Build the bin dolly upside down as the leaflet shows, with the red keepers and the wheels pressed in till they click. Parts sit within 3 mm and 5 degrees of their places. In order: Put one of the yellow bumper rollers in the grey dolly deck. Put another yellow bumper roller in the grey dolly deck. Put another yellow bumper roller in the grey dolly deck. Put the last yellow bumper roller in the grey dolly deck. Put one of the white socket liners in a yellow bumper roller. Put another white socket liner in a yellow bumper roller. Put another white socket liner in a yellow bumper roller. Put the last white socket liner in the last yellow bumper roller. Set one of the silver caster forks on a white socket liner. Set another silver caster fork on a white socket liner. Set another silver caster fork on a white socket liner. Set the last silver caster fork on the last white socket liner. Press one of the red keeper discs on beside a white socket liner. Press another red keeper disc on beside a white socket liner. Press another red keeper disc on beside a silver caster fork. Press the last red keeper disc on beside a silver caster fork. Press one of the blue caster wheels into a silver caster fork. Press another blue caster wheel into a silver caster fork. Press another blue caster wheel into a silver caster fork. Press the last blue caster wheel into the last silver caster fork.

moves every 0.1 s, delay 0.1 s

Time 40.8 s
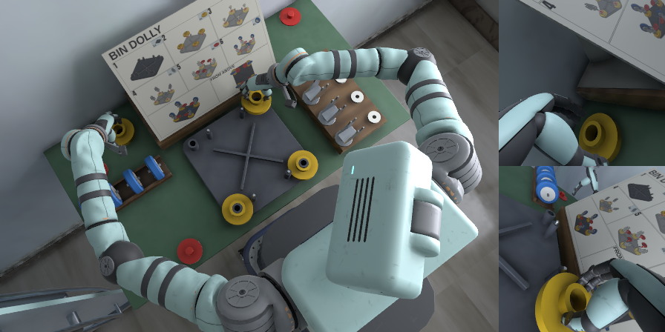C574 R504748374500600500402500517035t513516604i520564605m506563605e601703372 L404751347502600500511500401060t513497605i520424605m505424605e434703257

L498507510
L502501504500499501500
hold
hold
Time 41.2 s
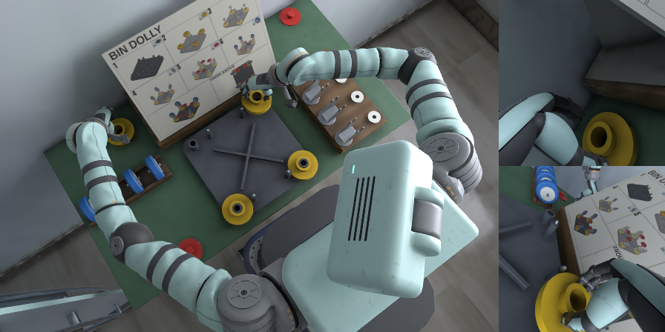C574 R505748374500600500402500518035t513516604i520564605m506563605e602703372 L400756352501600500521500402060t513497605i520424605m505424605e438703265

hold
hold
Rt501526492 L503498499
L504498500
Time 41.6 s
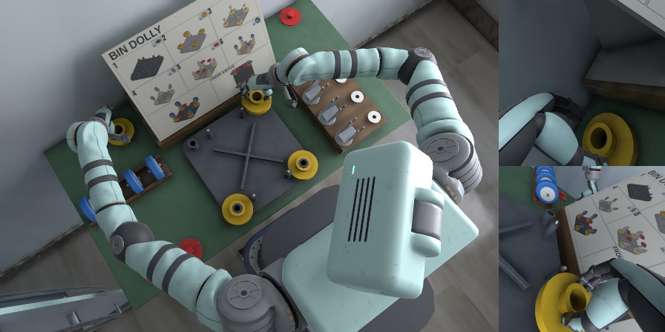C574 R505748374500600500402500518035t513516604i520564605m506563605e602703372 L401756353500600500521500402060t513497605i520424605m505424605e438703265

hold
hold
hold
R502500499502500499500
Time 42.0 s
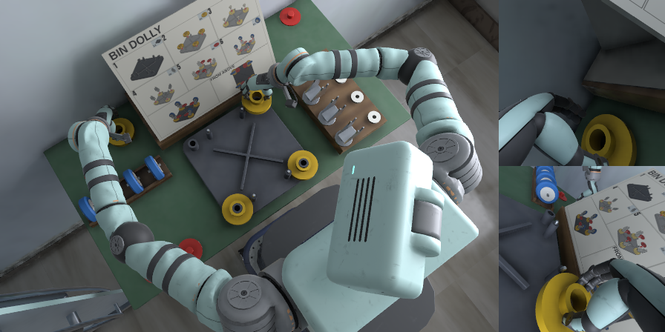C574 R505748374500600500402500518035t512516604i520564605m506564605e602703372 L401756353500600500521500402060t513497605i520424605m505424605e438703265

R503502499
R502502498501500499500
R501502499
R501503499
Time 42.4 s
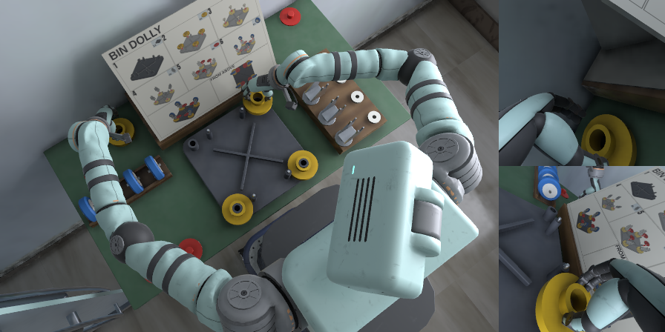C574 R505749374501600502402501518035t512516604i520564605m506564605e602704372 L401756353500600500521500402060t513497605i520424605m505424605e438703265

R501503499
hold
R501499499
hold
hold
